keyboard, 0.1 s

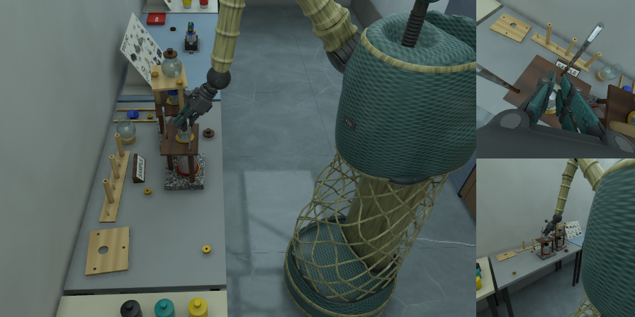R -191 959 1190, -61 77 -19, -31 0 95, 13. Base. Camera 1972, 2 69 72, 100 -2 0

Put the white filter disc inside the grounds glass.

> f2 x13
